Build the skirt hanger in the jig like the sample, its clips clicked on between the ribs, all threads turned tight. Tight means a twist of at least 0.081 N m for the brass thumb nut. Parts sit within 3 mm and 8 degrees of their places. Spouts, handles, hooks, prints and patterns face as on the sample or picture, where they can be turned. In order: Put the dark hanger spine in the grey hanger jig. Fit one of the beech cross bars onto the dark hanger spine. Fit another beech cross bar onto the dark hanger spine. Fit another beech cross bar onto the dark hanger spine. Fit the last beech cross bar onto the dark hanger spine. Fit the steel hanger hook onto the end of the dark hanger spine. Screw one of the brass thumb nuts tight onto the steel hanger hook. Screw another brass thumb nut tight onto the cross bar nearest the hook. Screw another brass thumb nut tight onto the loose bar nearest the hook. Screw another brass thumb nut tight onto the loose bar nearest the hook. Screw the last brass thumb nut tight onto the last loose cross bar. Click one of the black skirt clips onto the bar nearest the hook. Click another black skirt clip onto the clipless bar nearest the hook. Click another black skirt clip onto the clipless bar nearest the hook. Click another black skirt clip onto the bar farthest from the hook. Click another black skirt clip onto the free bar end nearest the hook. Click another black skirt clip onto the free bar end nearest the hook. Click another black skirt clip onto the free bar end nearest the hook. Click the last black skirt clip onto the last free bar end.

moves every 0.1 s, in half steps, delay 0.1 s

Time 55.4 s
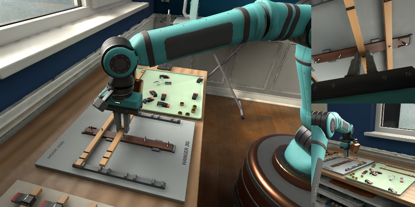C533 R480605371500600500403500525014

R502508501
R502506501
R502508501
R502512501
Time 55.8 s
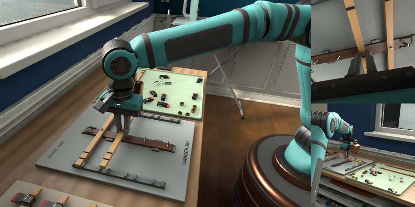C533 R480606371500600500403500525014

R502498501
hold
hold
hold
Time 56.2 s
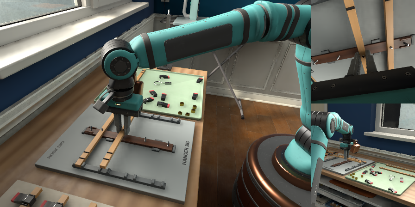C533 R480606371500600500403500525014

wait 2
R502490501
R502482501
hold
R502488501
hold
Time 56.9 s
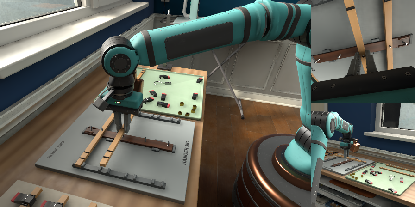C533 R480604371500600500403500525014

hold
R500498500
R500502500
R502506500
R502508501
R502508501
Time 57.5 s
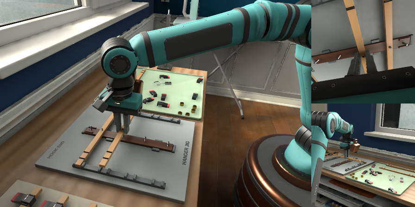C533 R480605371500600500403500525014

R502508501
R502508501
R502508501
R500508502
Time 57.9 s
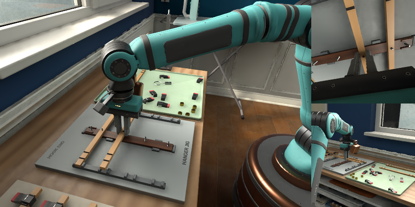C533 R480607371500600500403500525014

R500510502
R502508501
R502508501
R502504501
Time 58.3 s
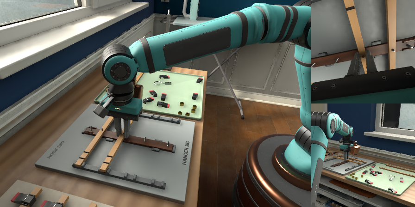C533 R480609371500600500403500525014

R502502501
hold
hold
hold
R502496500500500500510
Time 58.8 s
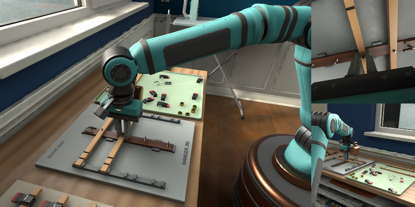C533 R480610371500600500403500525014

R502496501500500500509
hold
R500498502
R500490502
R500478502
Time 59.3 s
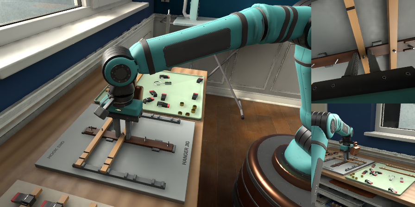C533 R480610371500600500403500525023

R503458512
R504442532
R504442563
R505458594
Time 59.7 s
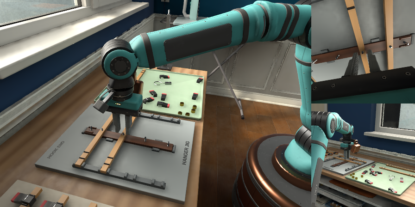C533 R480604373500600500403500525023

R505478616500500500504
R505490627
R506496630
R506498630
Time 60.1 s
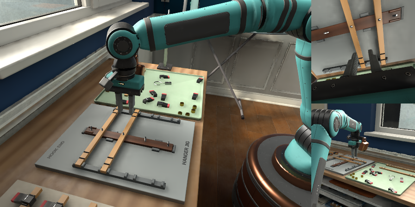C533 R480599391500600500403500525027

R506498630
R506496629
R505496629
R505496629
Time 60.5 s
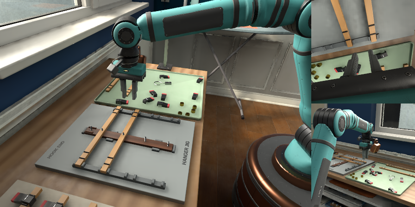C533 R481599414500600500403500524027

R506496630
R506496630
R506498630
R506498629
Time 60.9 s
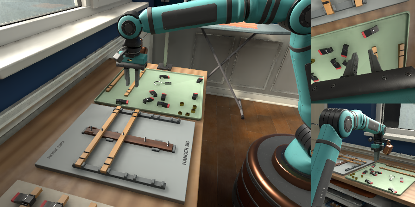C533 R482599438500600500403500525027

R505500627
R505506625
R505516610
R504526590
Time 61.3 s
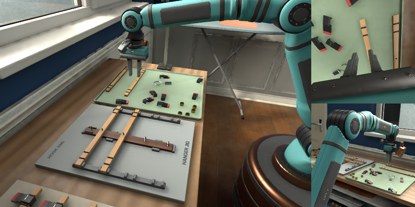C533 R482600461500600500403500524027

R503530563
R502526534
R501518514
R502508501
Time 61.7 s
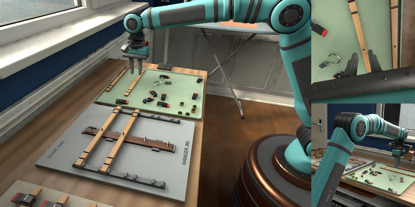C533 R483605474500600500403500525027

R502502500
hold
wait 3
R501498496
hold
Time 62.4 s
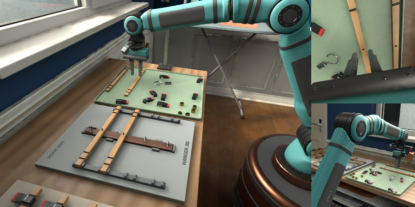C533 R483606474500600500403500525027

R501498496
hold
hold
R502508500
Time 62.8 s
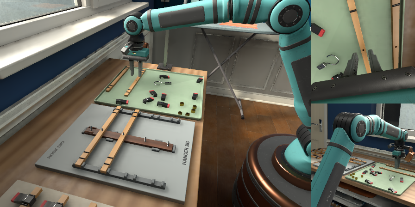C533 R483606474500600500403500525027

R502522500
R502534500
R501538498
R501530498
